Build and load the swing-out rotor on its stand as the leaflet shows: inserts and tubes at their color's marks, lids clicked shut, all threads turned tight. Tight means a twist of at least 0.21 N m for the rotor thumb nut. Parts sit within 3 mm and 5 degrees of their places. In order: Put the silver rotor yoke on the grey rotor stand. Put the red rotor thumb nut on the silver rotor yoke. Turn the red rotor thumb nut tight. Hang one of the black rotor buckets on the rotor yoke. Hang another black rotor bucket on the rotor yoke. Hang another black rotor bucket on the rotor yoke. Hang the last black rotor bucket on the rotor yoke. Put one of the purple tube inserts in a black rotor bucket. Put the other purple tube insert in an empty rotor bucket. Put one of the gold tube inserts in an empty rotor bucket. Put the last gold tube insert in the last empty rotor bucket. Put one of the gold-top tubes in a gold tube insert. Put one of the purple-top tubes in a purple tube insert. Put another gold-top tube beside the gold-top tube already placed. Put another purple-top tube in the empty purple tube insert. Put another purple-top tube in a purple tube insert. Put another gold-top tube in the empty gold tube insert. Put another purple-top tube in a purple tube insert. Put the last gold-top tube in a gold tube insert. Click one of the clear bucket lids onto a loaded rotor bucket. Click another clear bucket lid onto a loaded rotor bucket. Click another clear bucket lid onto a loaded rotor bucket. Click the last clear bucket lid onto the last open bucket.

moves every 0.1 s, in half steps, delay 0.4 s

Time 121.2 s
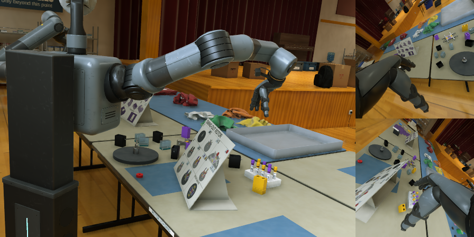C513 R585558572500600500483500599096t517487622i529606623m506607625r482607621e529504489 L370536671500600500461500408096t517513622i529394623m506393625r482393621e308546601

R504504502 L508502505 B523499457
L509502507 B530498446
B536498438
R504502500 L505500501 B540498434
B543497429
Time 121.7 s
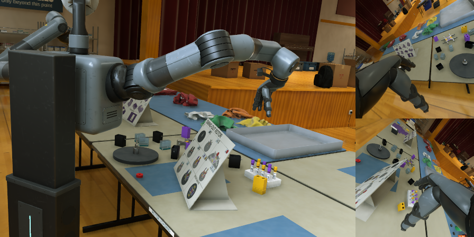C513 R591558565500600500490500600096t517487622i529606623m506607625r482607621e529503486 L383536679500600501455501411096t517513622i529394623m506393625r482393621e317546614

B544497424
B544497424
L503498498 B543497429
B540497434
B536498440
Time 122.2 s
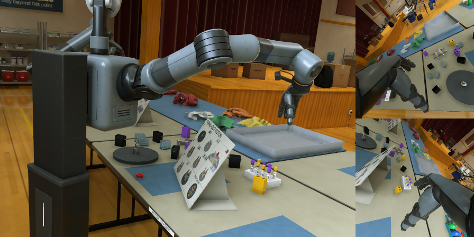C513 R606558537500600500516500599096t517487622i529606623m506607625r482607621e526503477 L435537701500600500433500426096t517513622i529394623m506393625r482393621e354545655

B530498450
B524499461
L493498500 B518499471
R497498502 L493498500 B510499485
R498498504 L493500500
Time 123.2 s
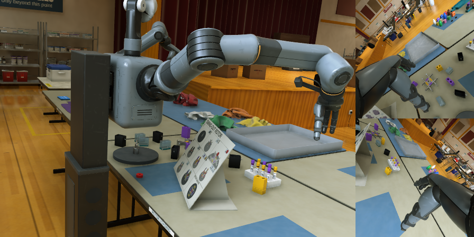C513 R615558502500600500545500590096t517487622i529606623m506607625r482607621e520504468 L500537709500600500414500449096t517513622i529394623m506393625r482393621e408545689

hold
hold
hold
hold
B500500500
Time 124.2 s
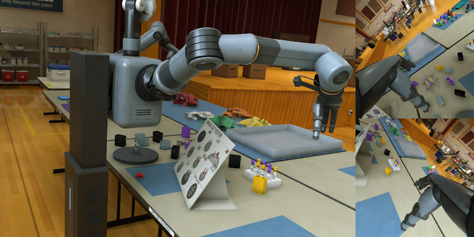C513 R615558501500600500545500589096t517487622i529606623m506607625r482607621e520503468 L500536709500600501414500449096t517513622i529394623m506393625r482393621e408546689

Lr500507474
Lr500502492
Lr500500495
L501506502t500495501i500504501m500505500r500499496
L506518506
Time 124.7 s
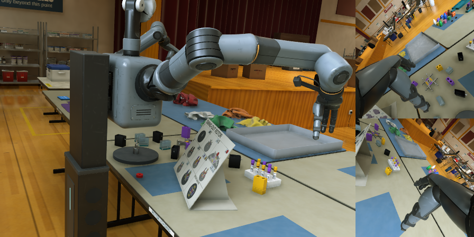C513 R615558502500600500545500589096t517487622i529606623m506607625r482607621e520503468 L500536709500600501414500449096t517513622i529394623m506393625r487460572e408546689

L514540515500498500500t500494502i500504501m500505500
L523568526500496500500t500495502i500503501m500501500r500500499
L529590536500496500500t500485503i499508502m500506501r500500498
L536610544500494500500t500501500i500501500m500501500r500500499
L539620546500492500500t500491501i500506500m500507500r500500499
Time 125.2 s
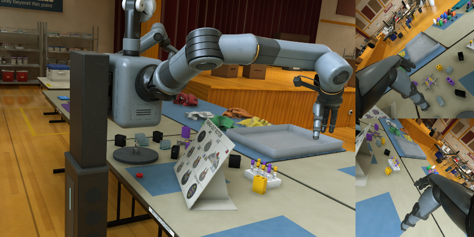C513 R615558501500600500545500589096t517487622i529606623m506607625r482607621e520503468 L501541710500600501415500448094t517508623i529398625m506398625r487460567e408547689

L541622545501492497500t500507499i500497499m500499500r500500501
L541620545501492497500m500498500
L541624545502490499500
L542624547502490499500
L542622547501490497500
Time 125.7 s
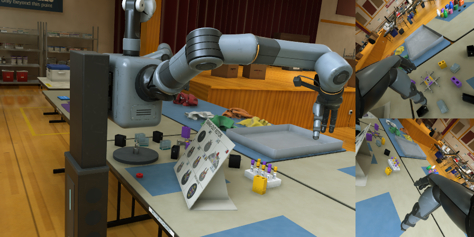C513 R615558502500600500545500589096t517487622i529606623m506607625r482607621e520503468 L510567721499600500417499444079t517499625i528405626m506403625r487460566e408553687

L542622547501490497500
L539624546502492499500
L541620545502492499500
L540614544502492499500
L535602539502494499500
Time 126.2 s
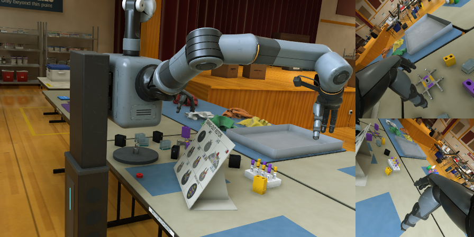C513 R615558502500600500545500589096t517487622i529606623m506607625r482607621e520503468 L521600733500600499423499437090t517506624i528401625m506400625r487460567e416563687

L528584532502496499500
L522562524
L515540517501498497500
L508520509
L504506502502498499500
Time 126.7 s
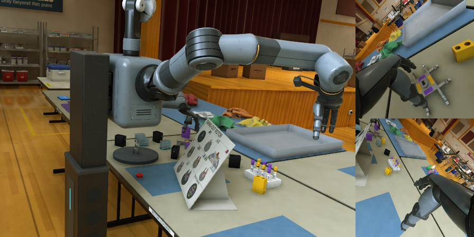C513 R615558502500600500545500589096t517487622i529606623m506607625r482607621e520503468 L531633746499600499427499432090t517506624i528401625m506400625r487460567e437577683

hold
L500500500
hold
L500506500
L499518498
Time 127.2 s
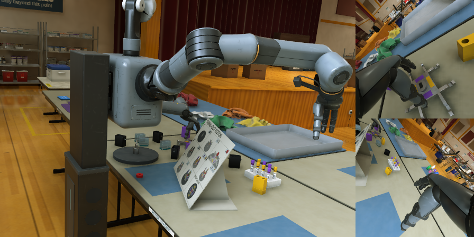C513 R615558502500600500545500589096t517487622i529606623m506607625r482607621e520503468 L534638748500600500427500431090t517506624i528401625m506400625r487460567e441578682

L498532497
L498544497
L499544498
L500532500
L500518500
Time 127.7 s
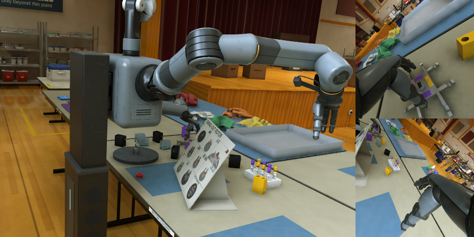C513 R615558502500600500545500589096t517487622i529606623m506607625r482607621e520503468 L533642748500600500428500431090t517506624i528401625m506400625r487460567e442580681

hold
hold
hold
hold
Lt500495500i500504500m500504500
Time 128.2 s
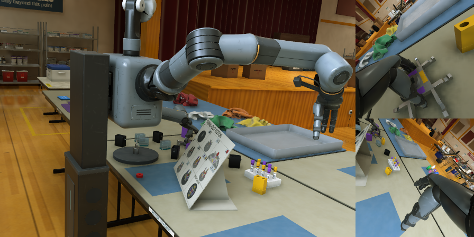C513 R615558502500600500545500589096t517487622i529606623m506607625r482607621e520503468 L533650747500600500427500431090t517506624i528401625m506400625r487460567e445582679

Lt500489500i499510500m500510500
Lt500489500i499511500m500511500
Lt500490500i499510500m500512500
Lt500492501i500501501m500502500r500500499
Lt501475500i499509501m500509499r500500497
Lt502458495i499517500m500516497
Lt503456493i499521499m500519497r500500497
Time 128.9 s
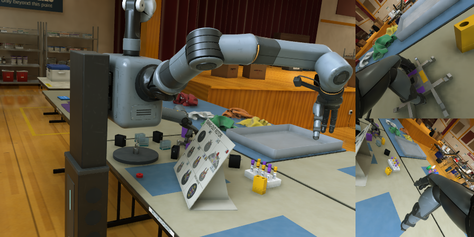C513 R615558502500600500545500589096t517487622i529606623m506607625r482607621e520503468 L533650747500600500427500431074t517499624i528409625m506408625r487460567e445582679

L500494500t503456492i498523498m500522496r500500497
L500482500r500500497
L501460502r500500497
L500432500r500500497
L501412497e476474522
L500402500r500499498e477468523
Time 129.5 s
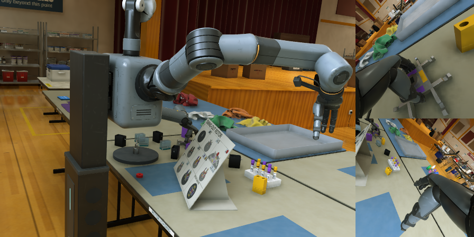C513 R615558502500600500545500589096t517487622i529606623m506607625r482607621e520503468 L533649747500600500428499431070t516496624i528409625m506409625r487460562e444581680

L500410500501500502500e484470519
L500430500e489478513
L500450500t505456492r500499499e495484510
L500470500500500500500e497490507
L500484500e499494503
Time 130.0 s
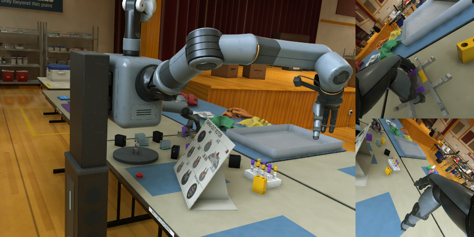C513 R615558502500600500545500589096t517487622i529606623m506607625r482607621e520504468 L533632747500600500428500431070t516496624i528409625m506409625r487459558e439577683

L500494500e500498500
hold
hold
hold
B500500497
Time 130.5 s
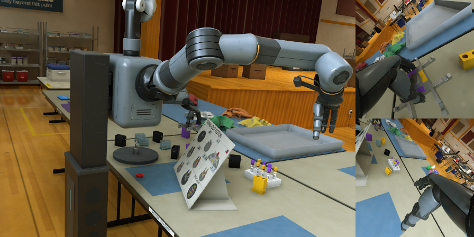C513 R615558502500600500545500589096t517487622i529606623m506607625r482607621e520503468 L533621748499600500428500431070t516496624i528409625m506409625r487458557e437573686

B500500487
B500500471
R499500494 L502494496 B500500454
B500500441
R499502491 L503494493 B500500433
L501496495 B500500430
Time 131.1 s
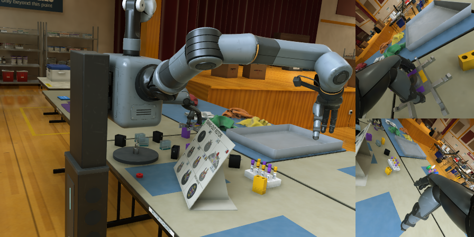C513 R613558499500600500547500588096t517487622i529606623m506607625r482607621e516503465 L537622746499600500426500432070t516496624i528409625m506409625r487458557e442573686

B500500430
L498496501 B500500434
B500500442
B500500453
L497496502t506456492r500499499 B500500465
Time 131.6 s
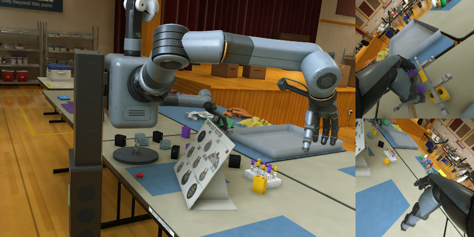C513 R596558465500600500564500577096t517487622i529606623m506607625r482607621e496503454 L573621723499600500414500449070t516496624i528409625m506409625r487458557e466573685

R499498503 B500500482
R500498504 L496498505 B496500499
L496498505 B487500516
B474499532
R492494502 L490490503 B461498546
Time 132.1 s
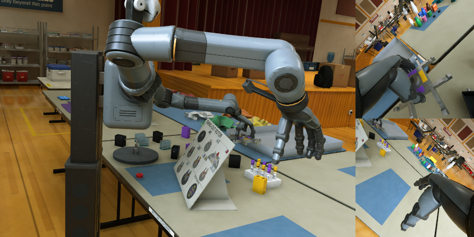C513 R573558437500600500578500562096t517487622i529606623m506607625r482607621e472503447 L603621695499600501405500468070t517496624i528409625m506409625r486458557e490573679

R489494502 L486490504 B450497556
Lt503457492 B444497563
L495492499 B439496567
B438496568
R499502498 B442497564
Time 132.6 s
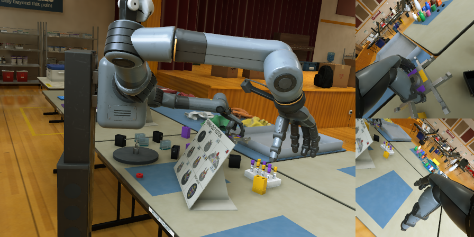C513 R573559449500600500572500570096t517487622i529606623m506607625r482607621e471504448 L576622708499600501409499458070t519496624i528409625m506409625r486457556e459573681

B448497557
R502502496 B456498549
B468499535
R505504497 L508498498t502457492 B481499519
L511500498
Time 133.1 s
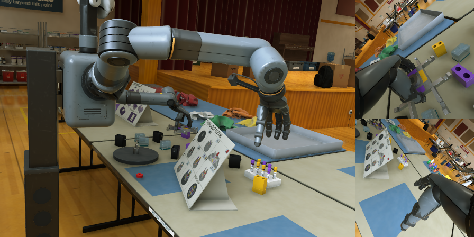C513 R565558477500600500552500585096t517487622i529606623m506607625r482607621e468503450 L504621728500600500422500437070t518496624i528409625m506409625r486457556e399573673

R510506497 L511500498
L509500499
R500500500
hold
hold
